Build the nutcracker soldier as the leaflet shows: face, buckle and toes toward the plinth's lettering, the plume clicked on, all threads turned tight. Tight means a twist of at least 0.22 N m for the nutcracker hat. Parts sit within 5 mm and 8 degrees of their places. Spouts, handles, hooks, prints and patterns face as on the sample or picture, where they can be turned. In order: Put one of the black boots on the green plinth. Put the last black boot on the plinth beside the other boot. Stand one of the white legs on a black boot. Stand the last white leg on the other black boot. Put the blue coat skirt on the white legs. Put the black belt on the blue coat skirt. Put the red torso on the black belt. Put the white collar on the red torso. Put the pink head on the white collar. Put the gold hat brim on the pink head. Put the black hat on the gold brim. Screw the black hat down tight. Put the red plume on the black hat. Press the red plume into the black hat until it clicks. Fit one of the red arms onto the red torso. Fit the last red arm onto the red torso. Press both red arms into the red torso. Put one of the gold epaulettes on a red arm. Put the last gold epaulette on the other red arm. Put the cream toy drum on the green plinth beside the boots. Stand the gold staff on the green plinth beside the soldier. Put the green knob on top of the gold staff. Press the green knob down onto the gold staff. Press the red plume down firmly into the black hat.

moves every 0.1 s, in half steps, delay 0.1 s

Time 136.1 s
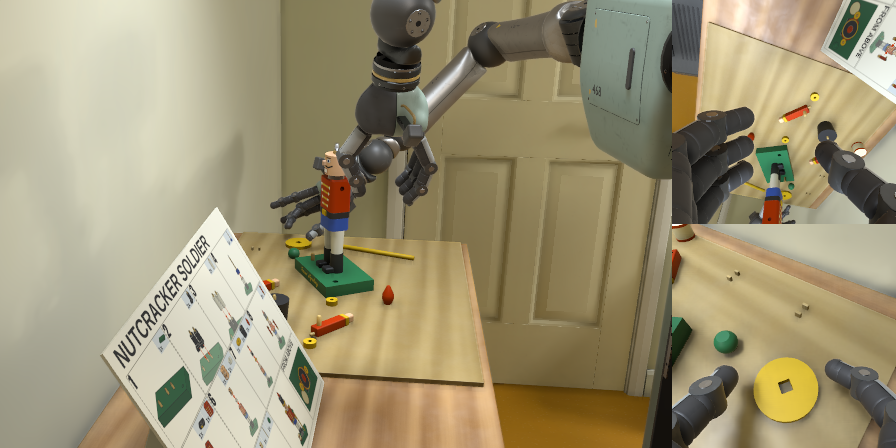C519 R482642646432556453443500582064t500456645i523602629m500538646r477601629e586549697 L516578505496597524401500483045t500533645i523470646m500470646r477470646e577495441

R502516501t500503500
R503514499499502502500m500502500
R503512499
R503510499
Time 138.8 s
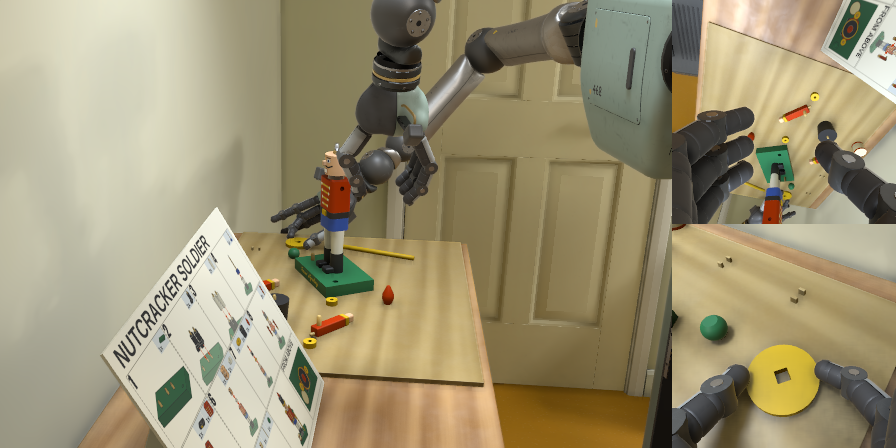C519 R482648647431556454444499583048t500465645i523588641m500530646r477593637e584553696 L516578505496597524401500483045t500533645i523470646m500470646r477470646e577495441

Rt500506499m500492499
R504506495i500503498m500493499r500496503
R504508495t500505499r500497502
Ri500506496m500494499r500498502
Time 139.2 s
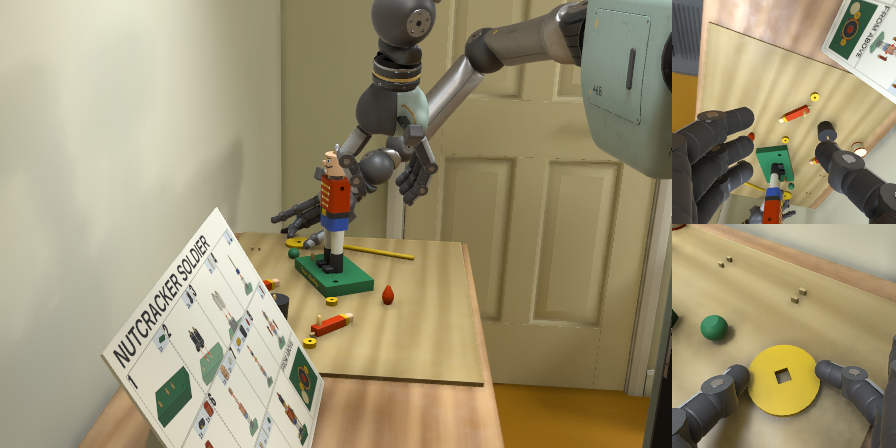C519 R482648647431556454444499583048t500465645i523585642m500531646r477594637e584553696 L516578505496597524401500483045t500533645i523470646m500470646r477470646e577495441

Rt500504499i500505496r500498501
Ri500505497m500494499r500499501
Rr500499501
Rt500504500i500505496m500494499r500497502
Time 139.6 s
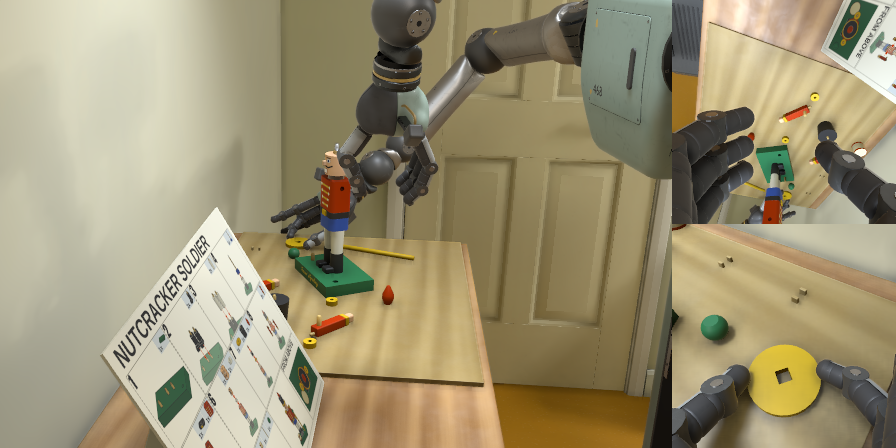C519 R482648647431555453444499583049t500465644i523590640m500532646r477595636e584553696 L516578505496597524401500483045t500533645i523470646m500470646r477470646e577495441

Rr500499501
Rt500503500i500501499
Ri500498501
Ri500496502
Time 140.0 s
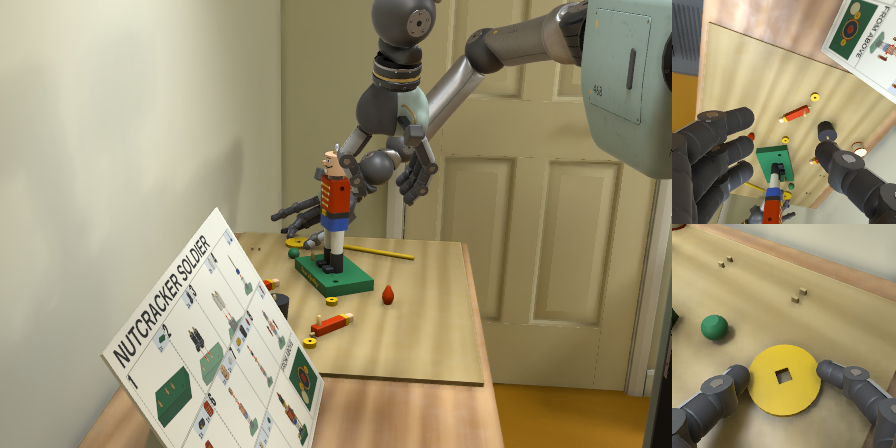C519 R482648647431555453444499583049t500465645i523593637m500532646r477595636e584553696 L516578505496597524401500483045t500533645i523470646m500470646r477470646e577495441

R503504497
hold
R501500498
R501498498
R501494498
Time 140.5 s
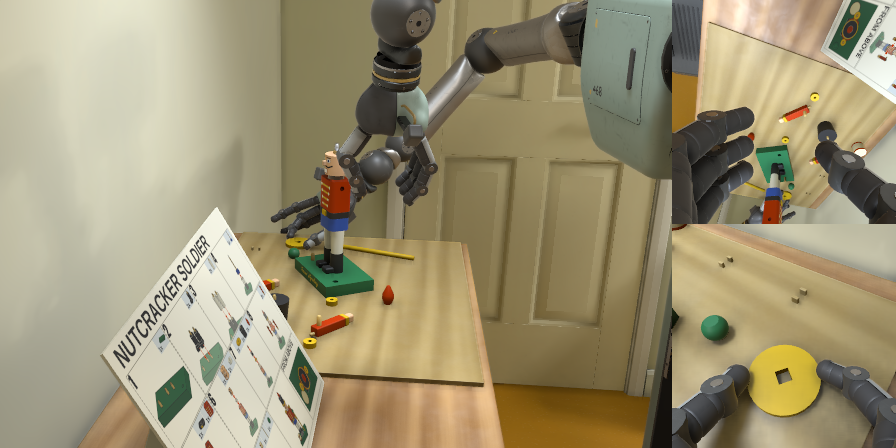C519 R482648647431556453444500583049t500465645i523589639m500532646r477595636e584553696 L516578505496597524401500483045t500533645i523470646m500470646r477470646e577495441

R503492499
R503490499t500504500
R503490499t500504500m500496500
Rt500504500m500496500r500500499
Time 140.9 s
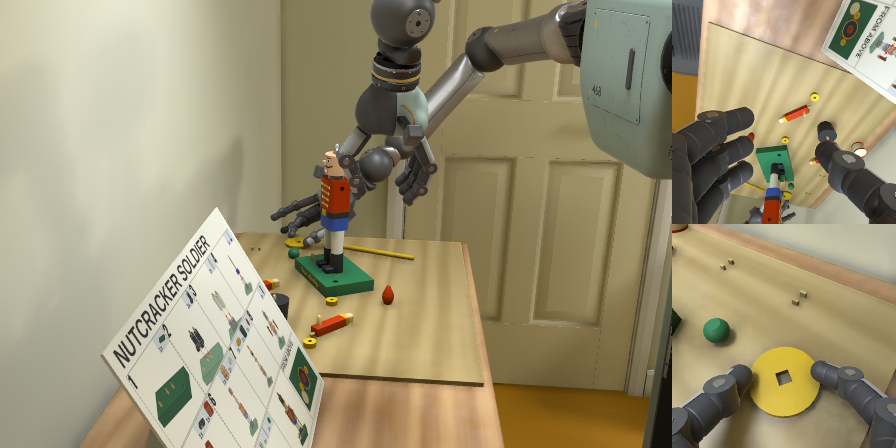C519 R482647647432556453443500582042t500468645i523589639m500527645r477594636e584552696 L516578505496597524401500483045t500533645i523470646m500470646r477470646e577495441

Rt500504500m500496500
Rt500501500i500514490m500501501r500509492
Rm500501501
Rt500501500i500510493m500502501r500508494
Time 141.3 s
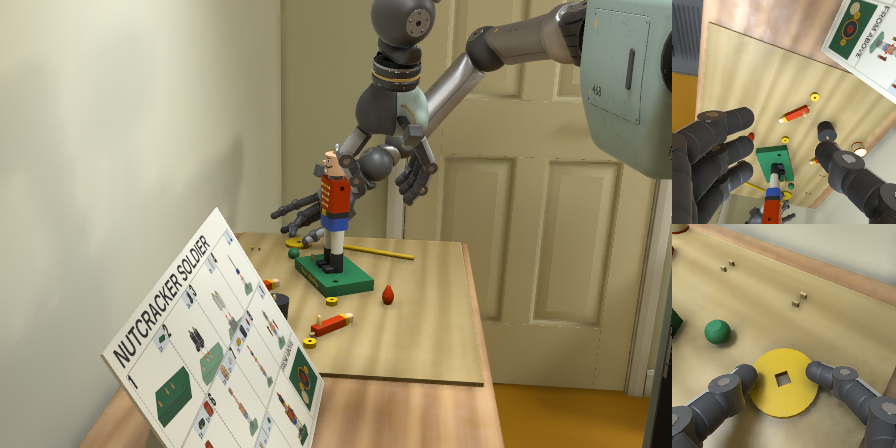C519 R482646647432556453443500582036t500471645i523595635m500524646r477594637e584552697 L516578505496597524401500483045t500533645i523470646m500470646r477470646e577495441

Ri500504496
Rr500503497
R503492499r500504496
R503488499t500498500m500503500
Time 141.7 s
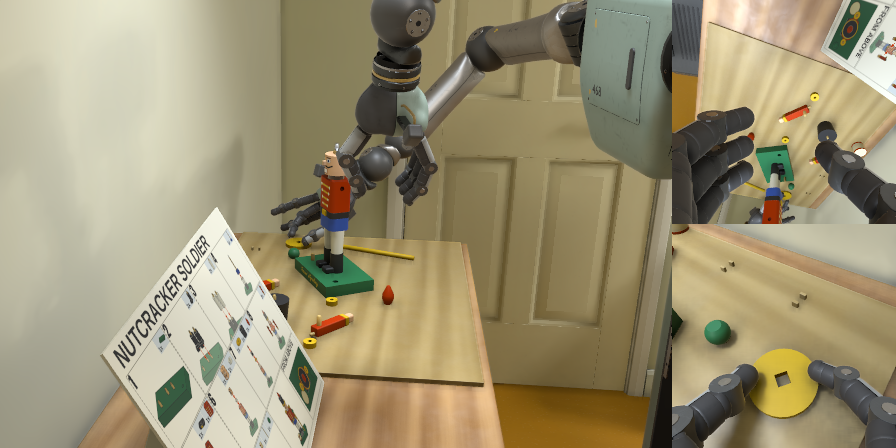C519 R482646647432556453443500582036t500472645i523601630m500526647r477599633e584552697 L516578505496597524401500483045t500533645i523470646m500470646r477470646e577495441

R503482499507496499500t500495500m500507500r500503498
R504478500517492496500t500491500m500510500
R506478500526484493500t500489500m500511500r500504496
R508484501536478491500t500489500m500510500
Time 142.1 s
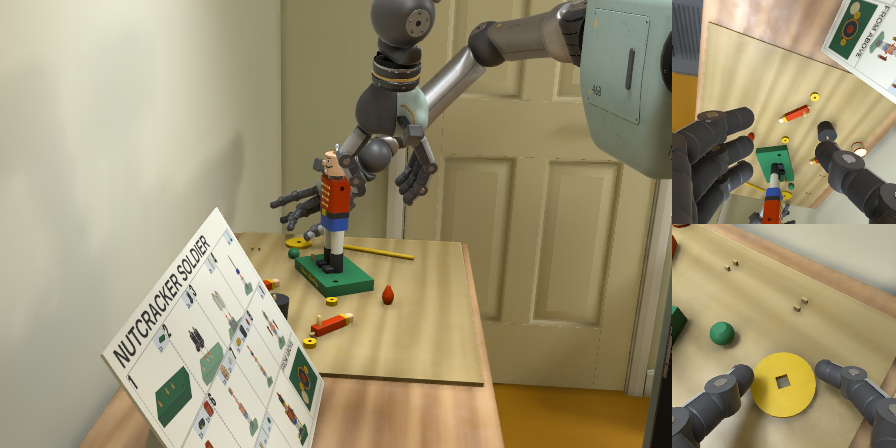C519 R483643647435561455440495580048t500467645i523602629m500532647r477600632e586549698 L516578505496597524401500483045t500533645i523470646m500470646r477470646e577495441

R509488499544474487500
R509490499545470486500
R507488499543466485500
R508490501541466484500
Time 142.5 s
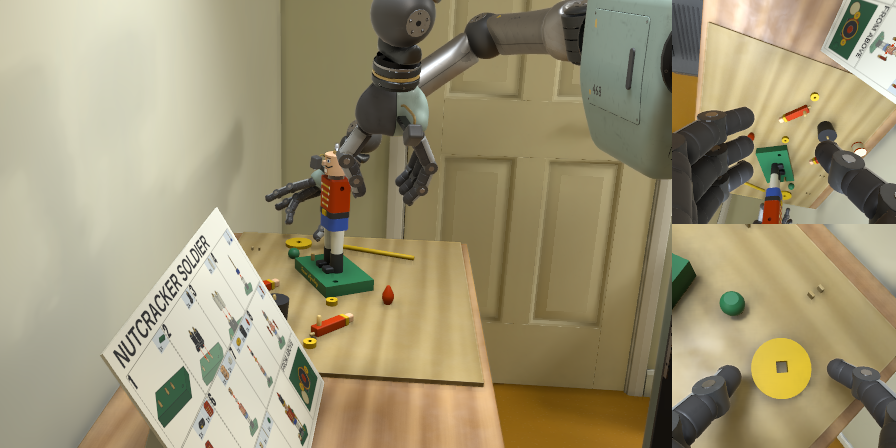C519 R485641648450579464424479561064t500458645i523602629m500540647r477602629e583545697 L516578505496597524401500483045t500533645i523470646m500470646r477470646e577495441

R508492501540466482500
R508494501538464481500e434478467
R509496499534462479500
R508496501532460479500
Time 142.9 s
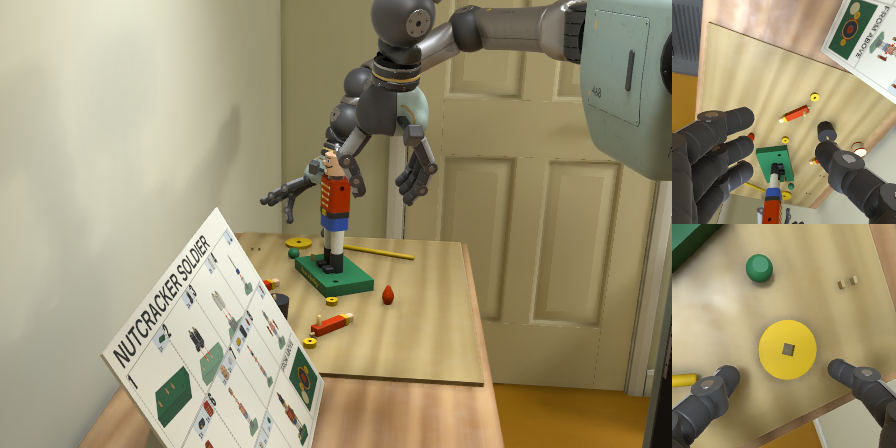C519 R486640648469592478408476532065t500458645i523602629m500540647r477602629e573541692 L516578505496597524401500483045t500533645i523470646m500470646r477470646e577495441

R508498501531460476500
R509502499529460475500
R509502499524456477500
R510504502519454480500
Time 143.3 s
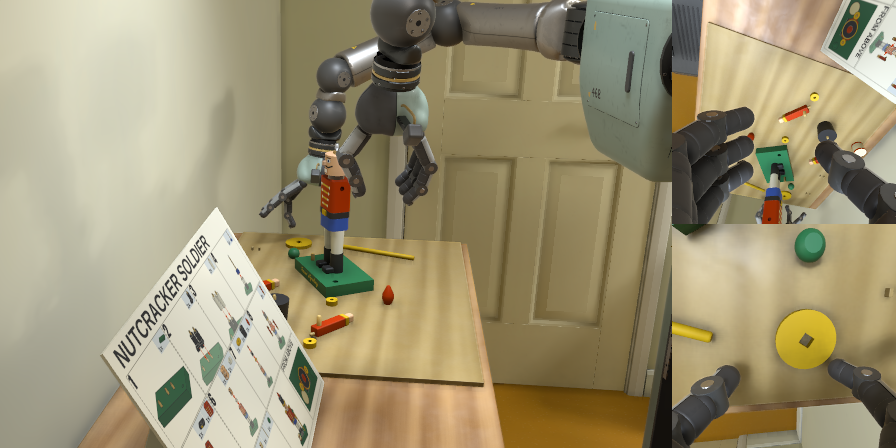C519 R488640649490599492401490497065t500458645i523602629m500540647r477602629e559537682 L516578505496597524401500483045t500533645i523470646m500470646r477470646e578495441

R510504502513454488500
R512506503509456493500
R512504503503466497500
R508502501501478498500e491494490
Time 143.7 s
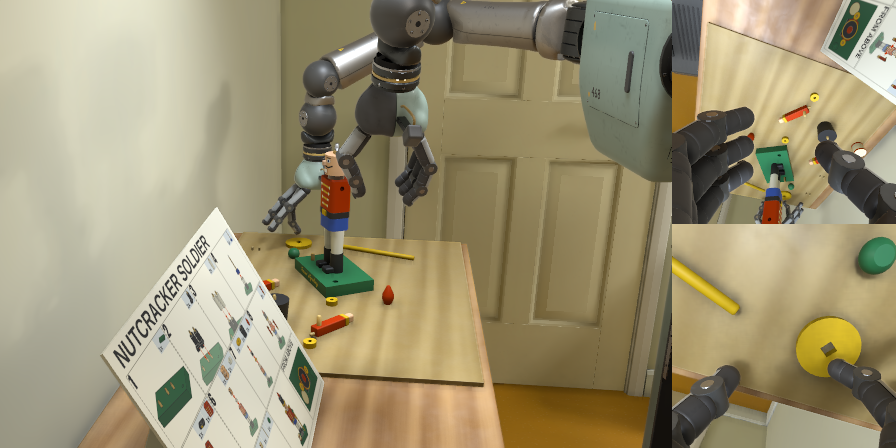C519 R490642650500600500407500464065t500458645i523602629m500540647r477602629e552535675 L516578505496597524401500483045t500533645i523470646m500470646r477470646e578495441

R504500500500490500500
hold
hold
hold
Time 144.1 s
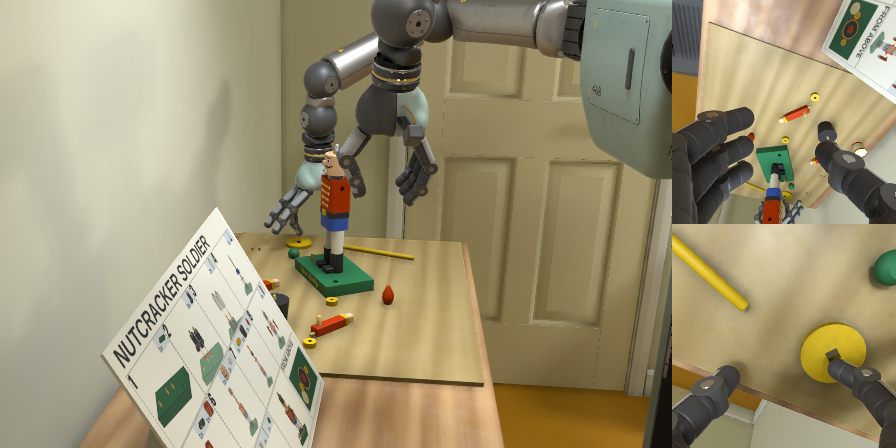C519 R491642650500600500409500458065t500458645i523602629m500540647r477602629e552534675 L516578505496597524401500483045t500533645i523470646m500470646r477470646e577495441

R503504499502500501500
R501512498
R499516497
R498516499
R500512500
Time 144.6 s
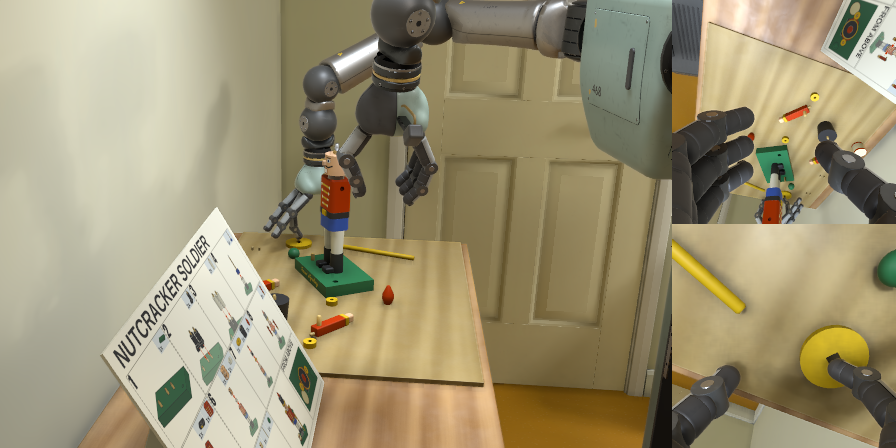C519 R490645650500600500409500458065t500458645i523602629m500540647r477602629e550536673 L516578505496597524401500483045t500533645i523470646m500470646r477470646e577495441

R503506499
hold
R504502500
Rm500501500
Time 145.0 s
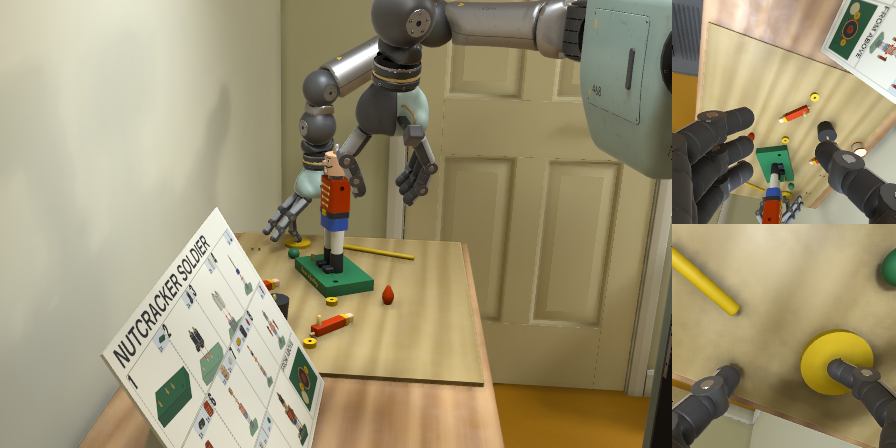C519 R490646650500600500409500458065t500458645i523602629m500540646r477602629e551536673 L516578505496597524401500483045t500533645i523470646m500470646r477470646e577495441

hold
Rm500502500
R506500502
R509500506501496498500m500502501
R513500510501492498500
R519500516500490500500
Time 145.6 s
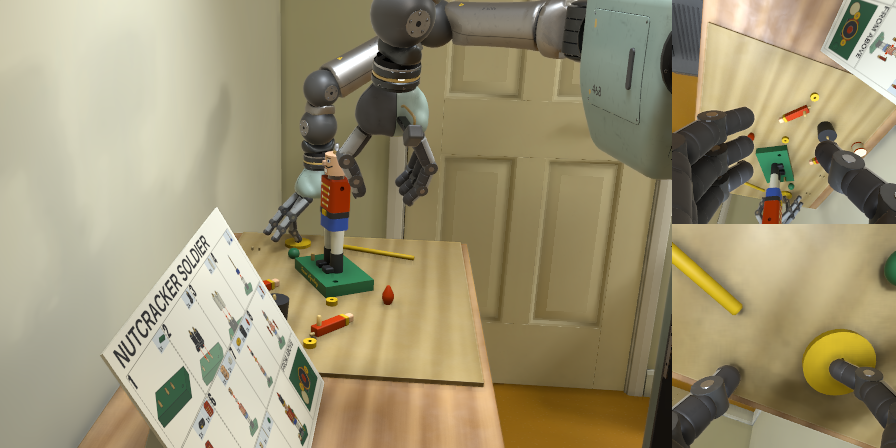C519 R491646651500600500410500456068t500458645i523602629m500543646r477602629e551536674 L516578505496597524401500483045t500533645i523470646m500470646r477470646e577495441

R523500522500490500500
R525500523500488500500m500497500
R527500524503484499500
R532500522503480499500m500496500
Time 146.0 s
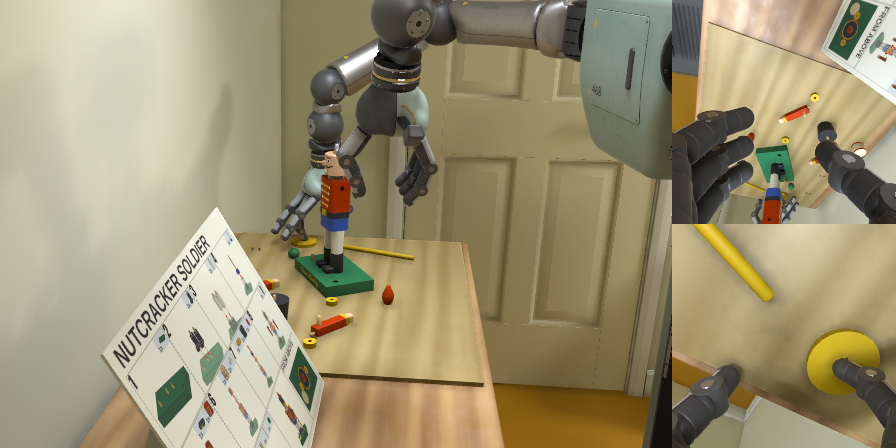C519 R494646654499600500413499450069t500458645i523602629m500544647r477602629e555536678 L516578505496597524401500483045t500533645i523470646m500470646r477470646e577495441

R537500521500476500500m500496500
R544500520500470500500m500496500
R546500519501466498500m500496500
R550500516501464498500m500496500
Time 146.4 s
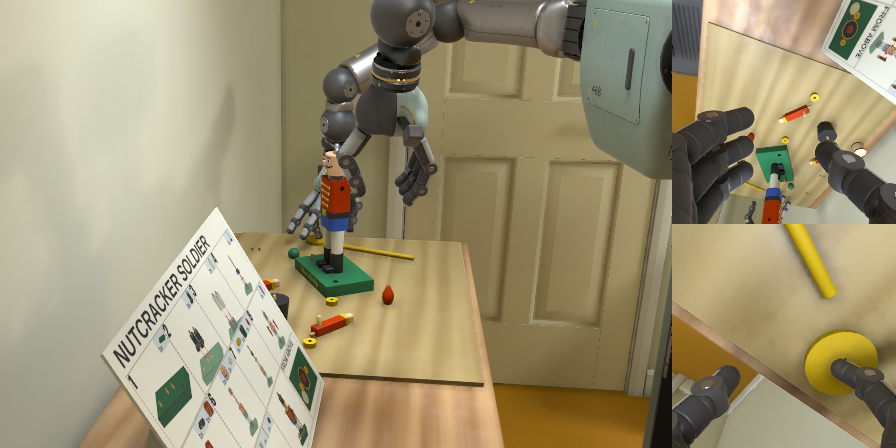C519 R501646659499600500424499435067t500458645i523602629m500542647r477602629e561535684 L516578505496597524401500483045t500533645i523470646m500470646r477470646e577495441

R550500509500462500500
R552500506502462501500
R554500505503460499500e534508522 Le497500503
R557500503501458498500e538518524
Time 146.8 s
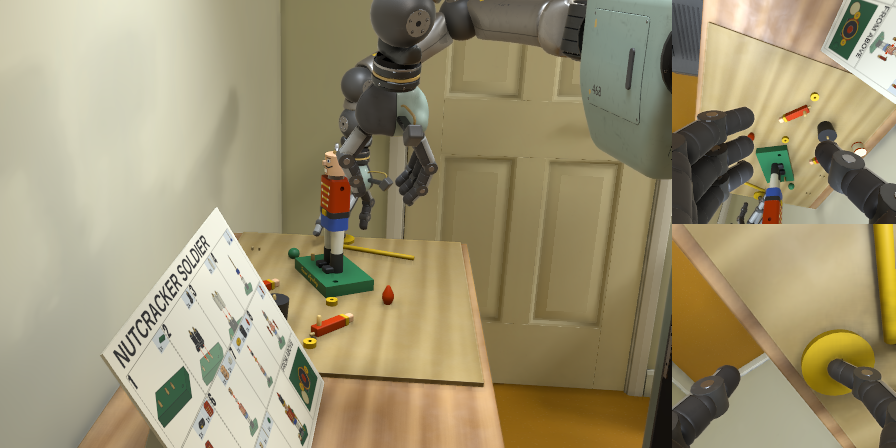C519 R513646661499600500448500415065t500458645i523602629m500540646r477602629e571535691 L516578505496597524401500483045t500533645i523470646m500470646r477470646e577495441

R557500503500456500500e540512525
R558500502500456500500
R556500499500456500500m500499501
R555500496503456499500m500500501
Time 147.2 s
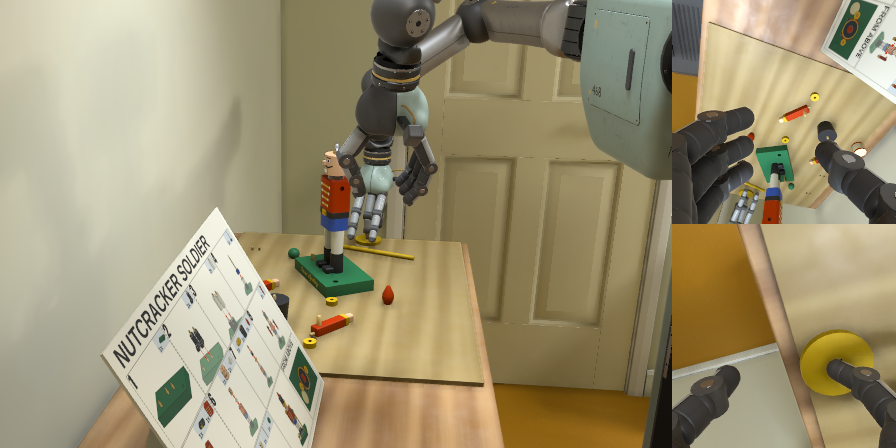C519 R523646662499600499474499404064t500458645i523602629m500539646r477602629e578536695 L516578505496597524401500483045t500533645i523470646m500470646r477470646e577495441

R553500496503456499500
R556502495502456501500
R556502495500456500500m500501500
R554502494501458498500
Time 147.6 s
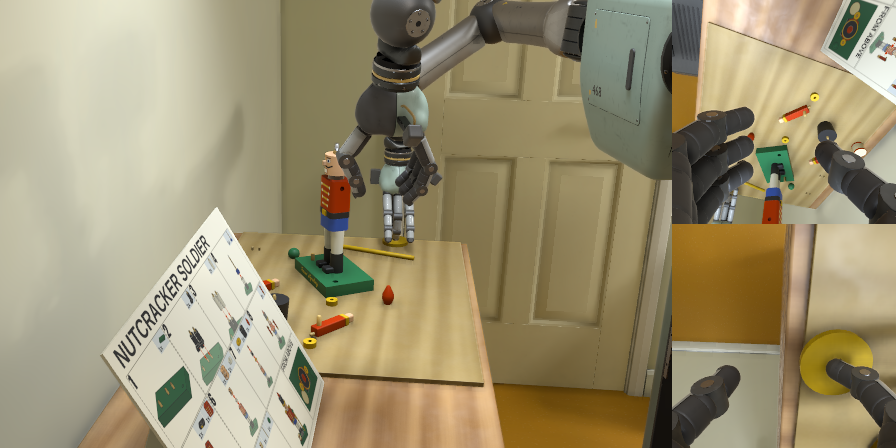C519 R534646661499600500507500400064t500458645i523602629m500539647r477602629e587537699 L516578505496597524401500483045t500533645i523470646m500470646r477470646e577495441

R551502492503460499500m500502500
R548502489502460501500
R548502489502462501500m500503500
R548502489501462498500
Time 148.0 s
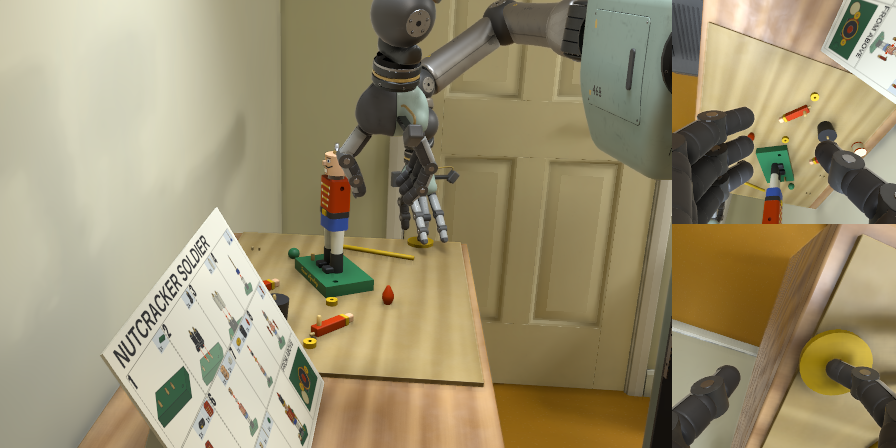C519 R544646660499600499536500407064t500458645i523602629m500539646r477602629e594538702 L516578505496597524401500483045t500533645i523470646m500470646r477470646e577495441

R543502489501464498500
R536500491502470501500m500503501
R529500492502478501500m500503501
R519502495502486501500m500503501
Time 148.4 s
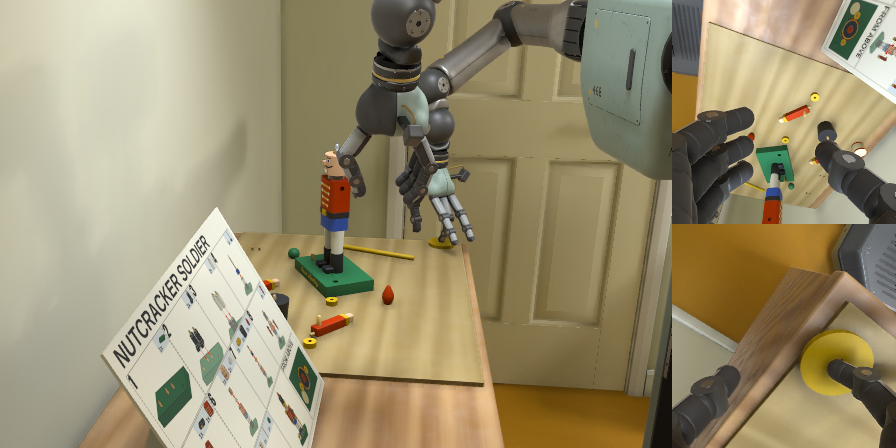C519 R553646658500600499559500419065t500458645i523602629m500540646r477602629e600538703 L516578505496597524401500483045t500533645i523470646m500470646r477470646e577495441

R512502498500492500500m500503501
hold
hold
Rm500503500
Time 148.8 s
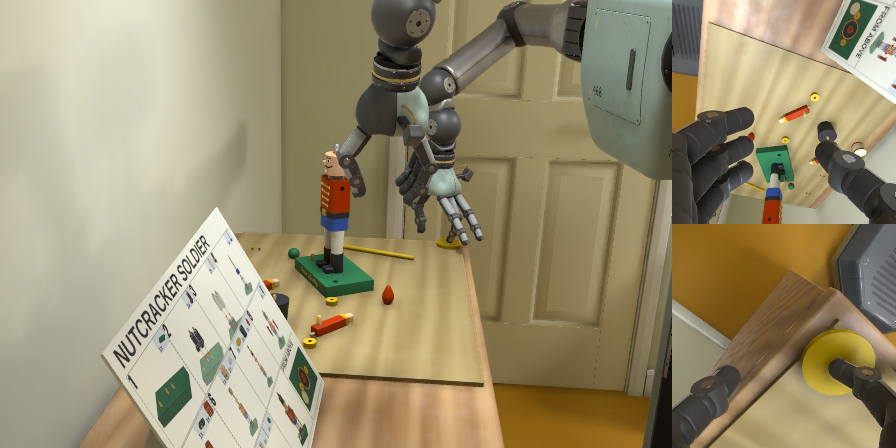C519 R555646657500600499564499423066t500458645i523602629m500541647r477602629e601539703 L516578505496597524401500483045t500533645i523470646m500470646r477470646e577495441

hold
R506502502
R511502504
R516500509
R517500511
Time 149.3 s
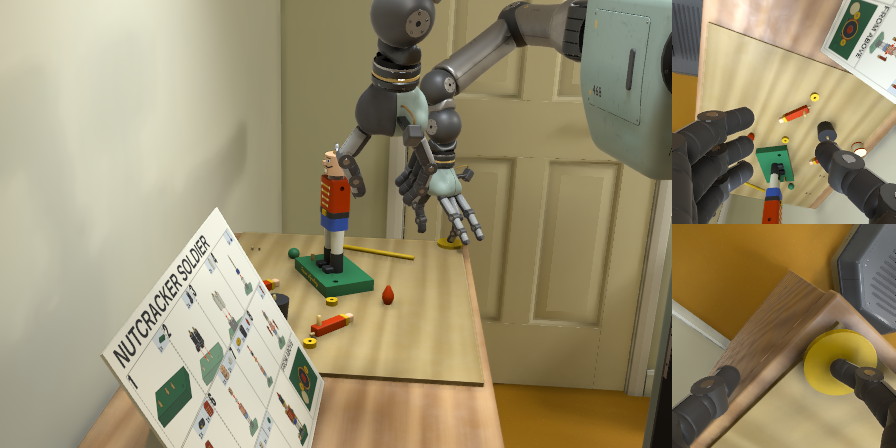C519 R556646658500600499564499423067t500458645i523602629m500543646r477602629e604539704 L516578505496597524401500483045t500533645i523470646m500470646r477470646e577495441

R519502512m500500501
R519502512
R514500508
R509500506m500499500
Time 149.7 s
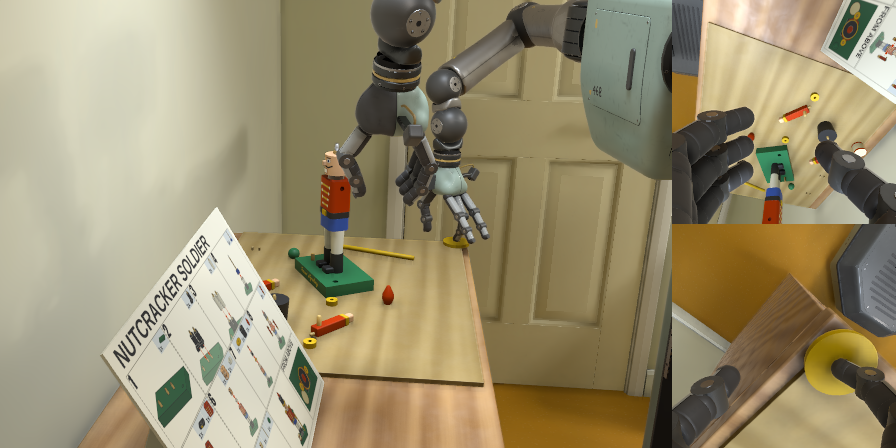C519 R560646660500600499564499423068t500458645i523602629m500543647r477602629e608539704 L516578505496597524401500483045t500533645i523470646m500470646r477470646e577495441

R503494503m500499500
R503488499
R509486489m500499500
R516488481m500499500
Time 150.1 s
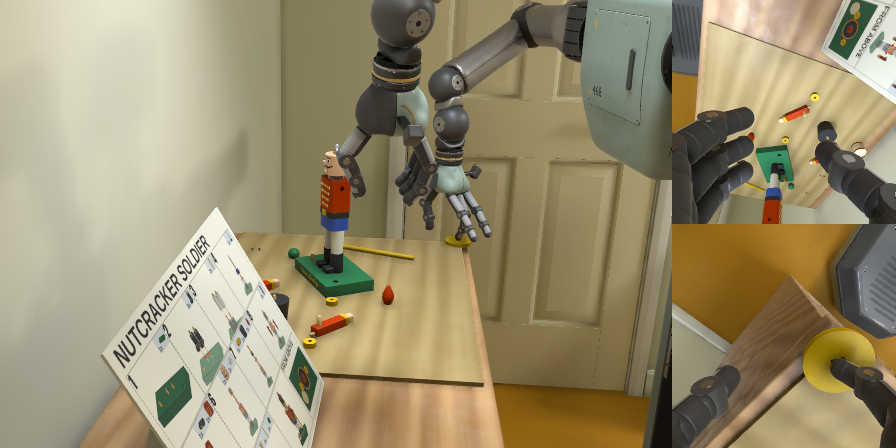C519 R560645660500600499564499423067t500458645i523602629m500542647r477602629e609539704 L516578505496597524401500483045t500533645i523470646m500470646r477470646e577495441

R524492473498500499500
R529496466
R525498469499500497500
R520498478
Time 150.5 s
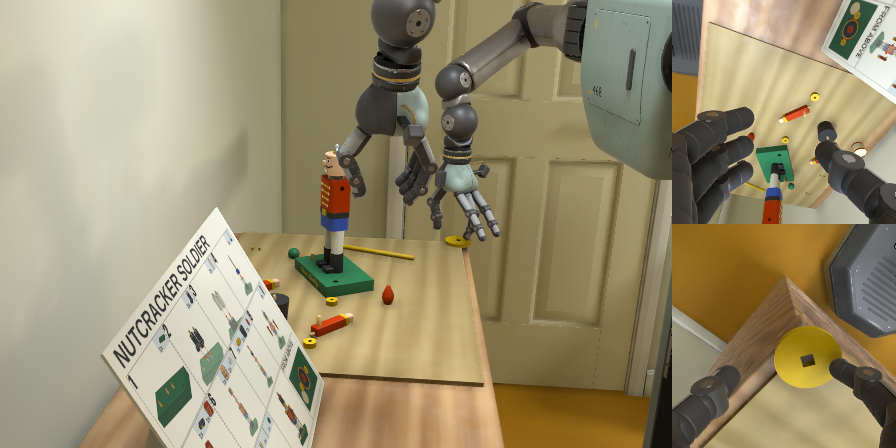C519 R565643655500600498564499423066t500458645i523602629m500542647r477602629e610539704 L516578505496597524401500483045t500533645i523470646m500470646r477470646e577495441

hold
hold
hold
hold
R503506497
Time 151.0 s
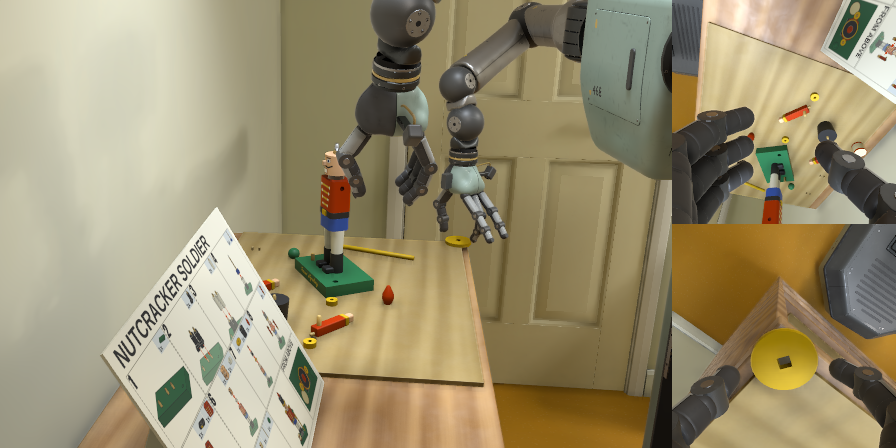C519 R567643653501600498564498423066t500458645i523602629m500542647r477602629e608539704 L516578505496597524401500483045t500533645i523470646m500470646r477470646e577495441

R503514497
R503516497
R503516499t500502500m500498500
R503512499t500505500m500495500
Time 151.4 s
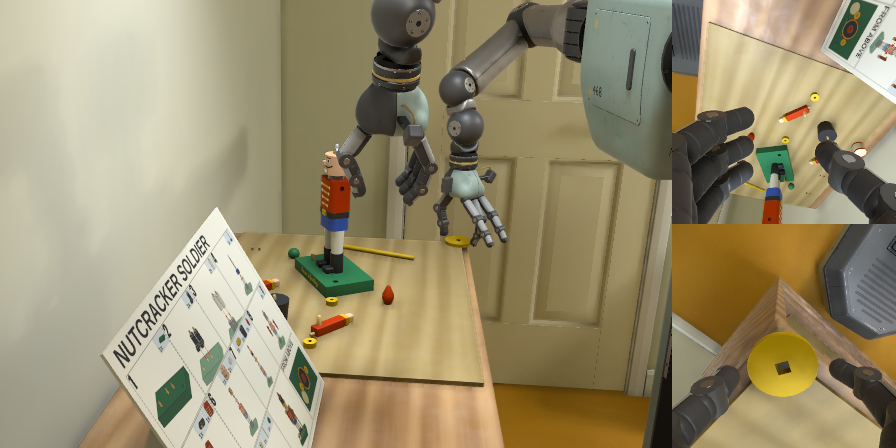C519 R567646652501600498564498423066t500458645i523602629m500542647r477602629e607539704 L516578505496597524401500483045t500533645i523470646m500470646r477470646e577495441

R503508499
Rt500505500m500495500
Rt500505500m500495500
Rt500505500m500495500
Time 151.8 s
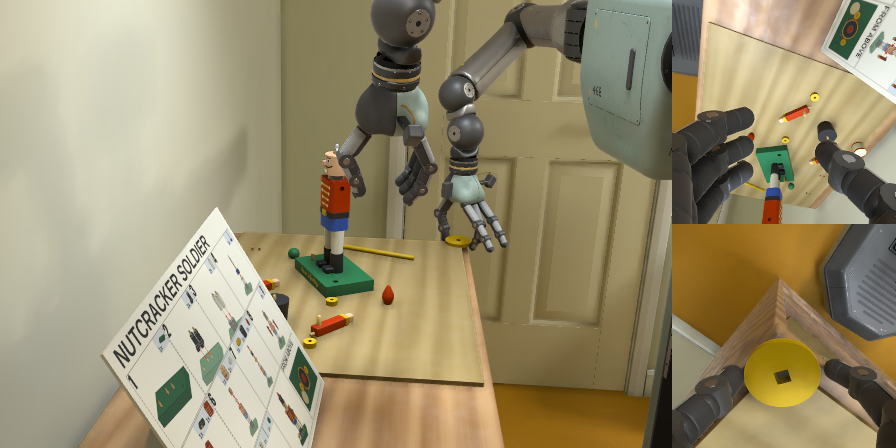C519 R568648652501600498564498423057t500462645i523602629m500537647r477602629e606539704 L516578505496597524401500483045t500533645i523470646m500470646r477470646e577495441

Rt500505500m500495500
Rt500501500m500499499
Rt500503500i500500501m500493499r500499501
Rt500506499i500498502m500488498r500496504
Rt500508498i500494505m500485497r500494505
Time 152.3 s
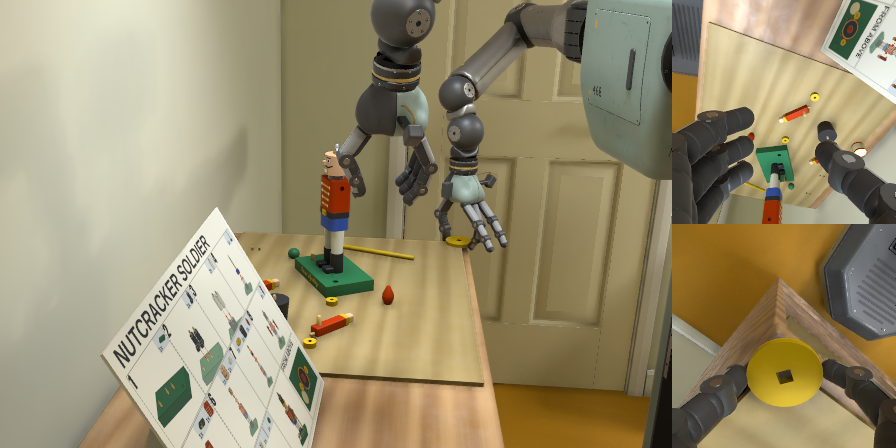C519 R567648652501600498564498423052t500465645i523603629m500535647r477602629e606539704 L516578505496597524401500483045t500533645i523470646m500470646r477470646e577495441

Rt500509498i500494505m500487497r500494505
Rt500510498i500494505m500486497r500494505
Ri500494505r500494505
Ri500493505r500493505
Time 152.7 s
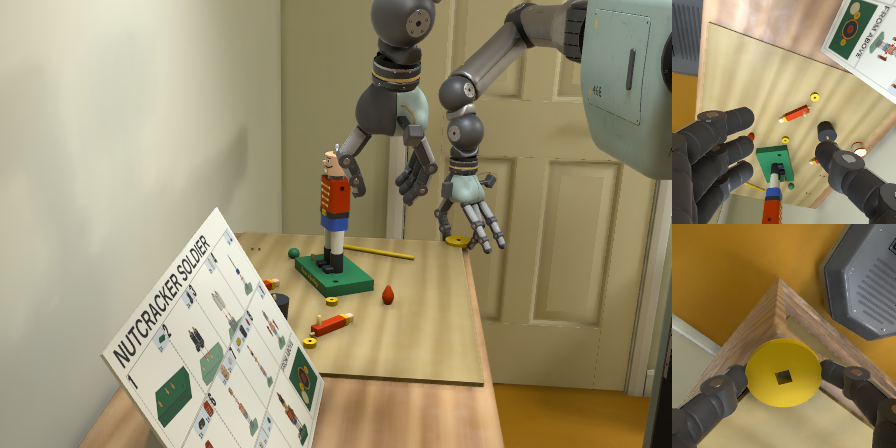C519 R567648652501600498564498423050t500465645i523597634m500533647r477596634e606539704 L516578505496597524401500483045t500533645i523470646m500470646r477470646e577495441

Ri500493505r500493505
R501494498i500493504
R501490498i500493504r500495503
R501486498i500493504r500497502
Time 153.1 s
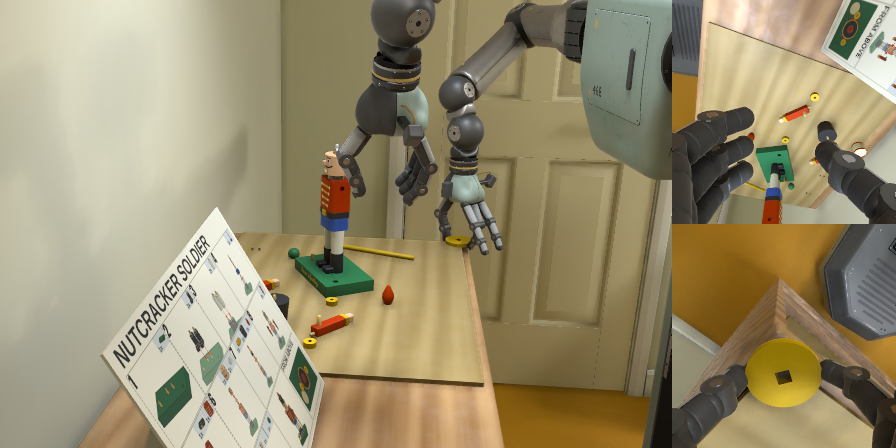C519 R567648652501600498564498423050t500465645i523589639m500533647r477589640e606539704 L516578505496597524401500483045t500533645i523470646m500470646r477470646e577495441

R499482497i500493504
R489482491i500493503r500498501
R479484483r500499500
R473486476
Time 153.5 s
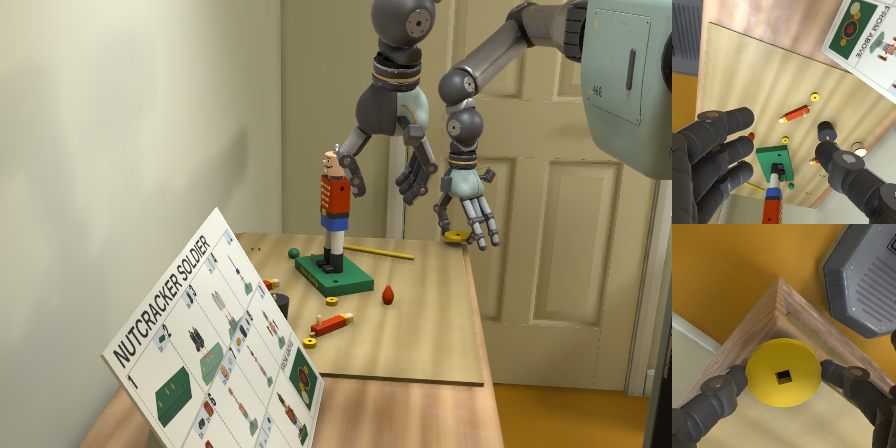C519 R565644651501600498564498423050t500465645i523580644m500533647r477585642e604539704 L516578505496597524401500483045t500533645i523470646m500470646r477470646e577495441

R472486474i500499501r500498501
R477488478r500496502
R483490484
R492494493
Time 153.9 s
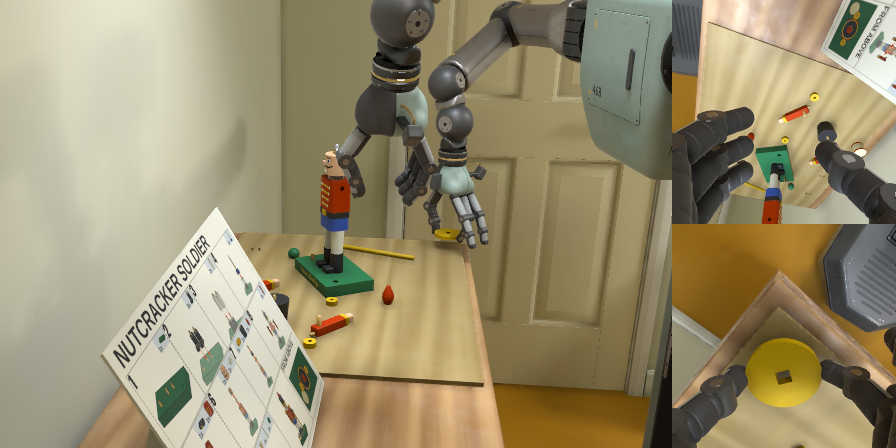C519 R560642646501600498564498423050t500465645i523579645m500533647r477584643e597539702 L516578505496597524401500483045t500533645i523470646m500470646r477470646e577495441

hold
Rr500498501
hold
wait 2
R498494495500498500500
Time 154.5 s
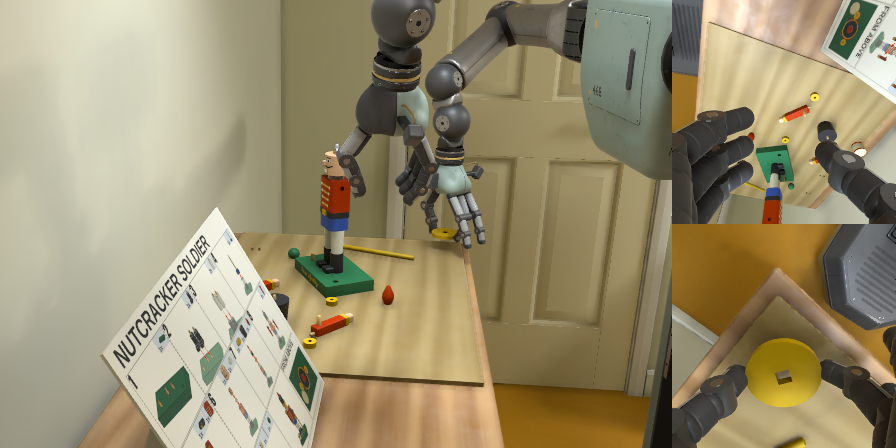C519 R559641646501600498564498423050t500465645i523578645m500533647r477580644e595538702 L516578505496597524401500483045t500533645i523470646m500470646r477470646e577495441

R491486490500494500500
R481472484500490500500
R473460476500484500500
R460446466499478502500e447478483
